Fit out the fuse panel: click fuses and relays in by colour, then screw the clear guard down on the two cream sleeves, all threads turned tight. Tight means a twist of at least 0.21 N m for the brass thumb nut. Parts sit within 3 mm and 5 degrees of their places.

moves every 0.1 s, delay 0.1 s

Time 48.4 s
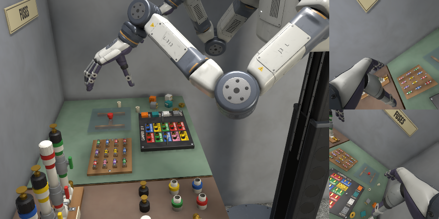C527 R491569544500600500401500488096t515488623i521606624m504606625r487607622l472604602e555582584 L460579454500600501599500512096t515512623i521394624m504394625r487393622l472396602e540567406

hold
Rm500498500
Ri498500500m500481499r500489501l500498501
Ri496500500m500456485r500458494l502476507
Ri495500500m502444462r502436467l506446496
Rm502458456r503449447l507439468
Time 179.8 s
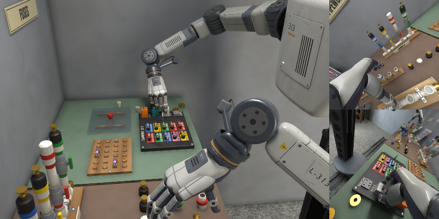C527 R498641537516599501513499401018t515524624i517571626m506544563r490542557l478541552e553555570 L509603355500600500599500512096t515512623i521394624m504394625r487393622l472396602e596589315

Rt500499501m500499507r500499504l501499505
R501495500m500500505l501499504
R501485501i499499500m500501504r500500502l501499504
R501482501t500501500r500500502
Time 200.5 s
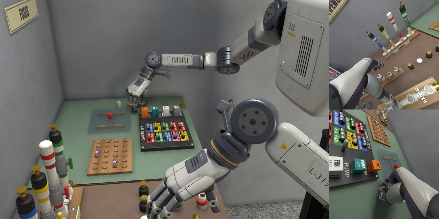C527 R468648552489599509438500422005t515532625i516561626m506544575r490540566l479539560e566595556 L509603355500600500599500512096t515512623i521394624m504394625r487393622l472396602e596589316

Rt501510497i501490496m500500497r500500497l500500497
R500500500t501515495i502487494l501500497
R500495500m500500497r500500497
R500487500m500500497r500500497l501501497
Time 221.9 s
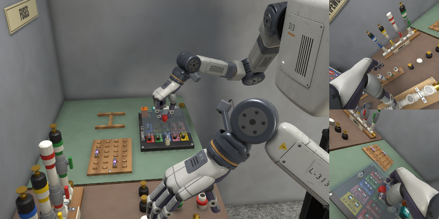C527 R499632502501600496407499463008t515530624i515562625m506545563r490542556l478542551e590605552 L509603355500600500599500512096t515512623i521394624m504394625r487393622l472396602e596589316

R499503499
R500505499
R501507500
R501507500
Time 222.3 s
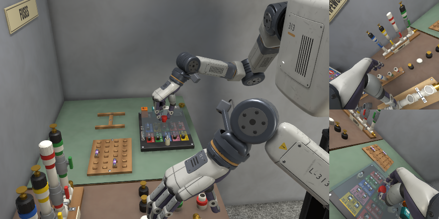C527 R498633502501600496407499463008t515530624i515562625m506545563r490542556l478542551e590606552 L509603355500600500599500512096t515512623i521394624m504394625r487393622l472396602e596589316

R501509500500500499500
R499500500500500500500
R499494500500500500500
hold
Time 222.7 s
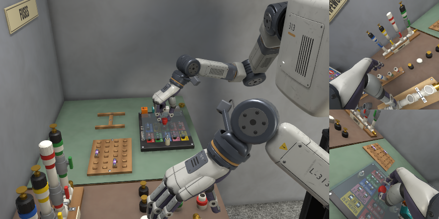C527 R498635502501600496407500463008t515530624i515562625m506545563r490542556l478542551e591606551 L509603355500600500599500512096t515512623i521394624m504394625r487393622l472396602e596589316

hold
hold
hold
hold
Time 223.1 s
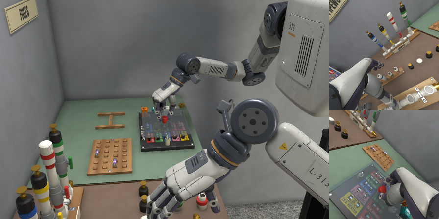C527 R498633502501600496407500463008t515530624i515562625m506545563r490542556l478542551e590606552 L509603355500600500599500512096t515512623i521394624m504394625r487393622l472396602e596589316

R500498500
R500496500
R500495500
R500495500
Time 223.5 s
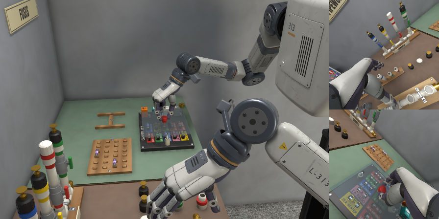C527 R498633502501600496407500463008t515530624i515562625m506545563r490542556l478542551e590605552 L509603355500600500599500512096t515512623i521394624m504394625r487393622l472396602e596589316

hold
hold
hold
hold
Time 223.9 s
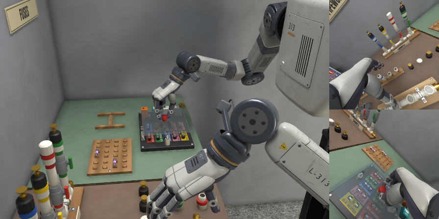C527 R498632502501600496407499463008t515530624i515562625m506545563r490542556l478542551e590605552 L509603355500600500599500512096t515512623i521394624m504394625r487393622l472396602e596589316

R501501500
R501503499
R501505499
R501506500
R501507500
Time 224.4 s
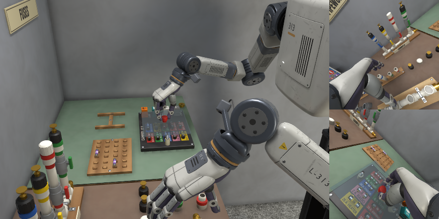C527 R499633502501600496407500463008t515530624i515562625m506545563r490542556l478542551e590605552 L509603355500600500599500512096t515512623i521394624m504394625r487393622l472396602e596589316

R500506500
R500506500
R500506500
R500507500
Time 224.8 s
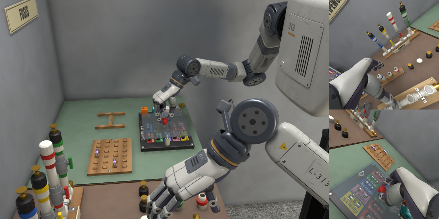C527 R499635502501600496407500463008t515530624i515562625m506545563r490542556l478542551e591606551 L509603355500600500599500512096t515512623i521394624m504394625r487393622l472396602e596589316

R500506500
R500505500
hold
hold
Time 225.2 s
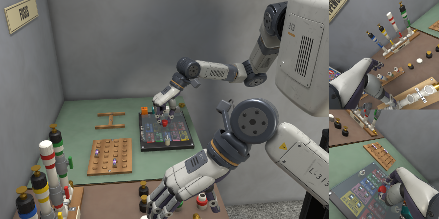C527 R499637502501600496407499463008t515530624i515562625m506545563r490542556l478542551e592606551 L509603355500600500599500512096t515512623i521394624m504394625r487393622l472396602e596589316

R500500500
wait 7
Rt503524491i504476490r500501500
Rt501511497i502489497
Rt500499500i500501500r500499500
Rt500497500i500503500r500499500
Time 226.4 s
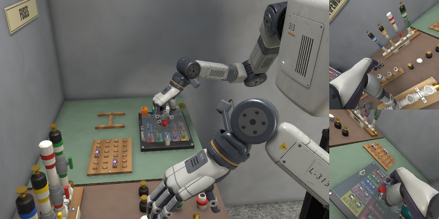C527 R499637502501600496407499463009t515530624i515562625m506545563r490543556l478542551e592606551 L509603355500600500599500512096t515512623i521394624m504394625r487393622l472396602e596589316

Rt500496500i500504500
Rt500492500i500508500m500500502r500499502l500499501
Rm500500504r500499506l501498505
Rt501496500m500500506r500499505l500499504
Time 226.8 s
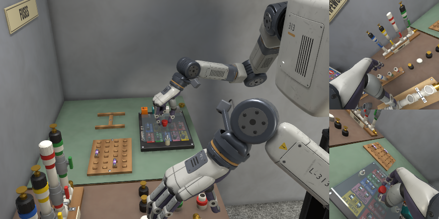C527 R499637502501600496407500463016t515525624i515567625m506545563r490541556l478542551e592606551 L509603355500600500599500512096t515512623i521394624m504394625r487393622l472396602e596589316

Rm500500506l500500504
R500494500m500500506r500500502l500499504
R500486500m500500502r500500502l501499504
R500484500m500500502r500500502l501499503
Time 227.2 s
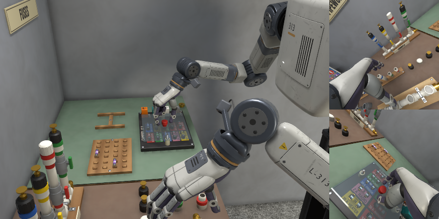C527 R499637502501600496407500463022t515521624i515572625m506545570r490540562l478540556e592606551 L509603355500600500599500512096t515512623i521394624m504394625r487393622l472396602e596589316

Rm500500502r500500502
Rm500500502r500500502
Rr500500502
Rm500499501
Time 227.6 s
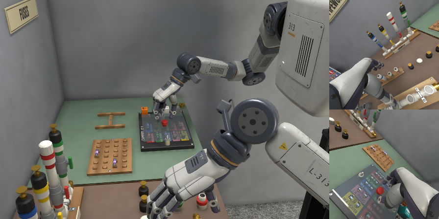C527 R499633502501600496407500463022t515521624i515572625m506544573r490540565l479539559e590605552 L509603355500600500599500512096t515512623i521394624m504394625r487393622l472396602e596589316

Rt500500501
Rt499495501i500507501m499499507
Rt499484502i502517502m499507527
Rt500474500i505526500m498533546
Rt500473498i504523498m501556543
Rt500481497i502515497m502551523
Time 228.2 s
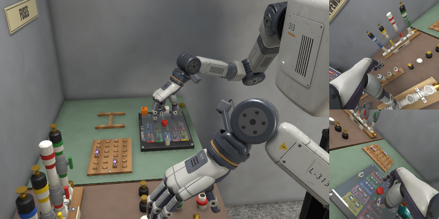C527 R499633502501600496407500463048t515507626i518590627m505550602r490540566l479539559e590605552 L509603355500600500599500512096t515512623i521394624m504394625r487393622l472396602e596589316

Ri504508498m501534505
Rm500515499
Rm500507500
R501498503t500507501i501488501m500490500
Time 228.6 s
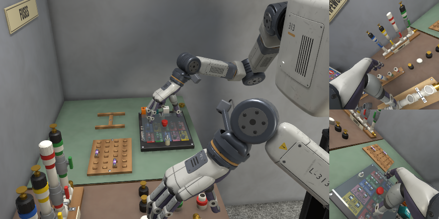C527 R499633502501600496407500463096t515488623i523605624m506604625r490540566l479539559e590605552 L509603355500600500599500512096t515512623i521394624m504394625r487393622l472396602e596589316

R503495510500502500500t500511501i500485501m500488500
R505492518501503500500t500515501i500486500m500488500
R506490524501504500500t500513500i500489500m500488500
R507491527501504500500t500512500i500488500m500488500
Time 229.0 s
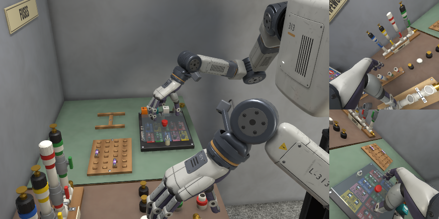C527 R500632505501600496406500465079t515499624i523591625m506594625r490540566l479539559e592604554 L509603355500600500599500512096t515512623i521394624m504394625r487393622l472396602e596589316

R508493532501505500500t500513500i500487500m500488500
R509496536501505500500t500513500i500488500m500488500
R510497538501506500500t500511500i500495500m500489500
R510499538501506500500t500503500i500496500m500495500
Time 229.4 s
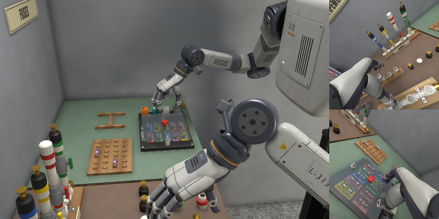C527 R502629517501600497404500471048t515514624i523576625m506580625r490540566l479539559e598599558 L509603355500600500599500512096t515512623i521394624m504394625r487393622l472396602e596589316

R510500538501506500500t500502500m500496500
R510503537501505500500t501500500i500499500m500499500
R509507536501505500500t501509499i500496500m500495499r500500499l500500499
R509511535501505500500t500502500i500499500m500499500r500500501l500500501
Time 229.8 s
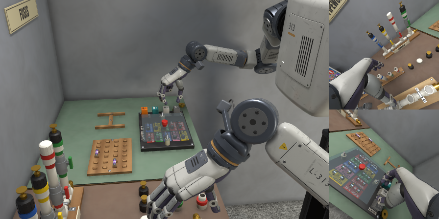C527 R506628531500600498402500478038t515519624i523572625m506573625r490540566l479539559e607596560 L509603355500600500599500512096t515512623i521394624m504394625r487393622l472396602e596589316

R509515533501505500500t500501500
R508517531501505500500r500500501l500500501
R507519526501504500500m500501500
R505519521501503500500i500501500
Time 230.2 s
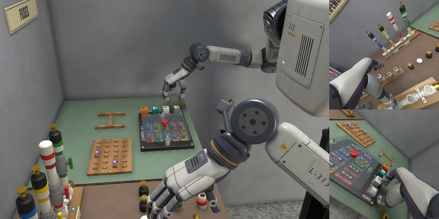C527 R509634544500600499401500484034t515522624i523571625m506571625r490540566l478539560e614595559 L509603355500600500599500512096t515512623i521394624m504394625r487393622l472396602e596589316

R504520516501503500500
R503517513
R503511507
hold
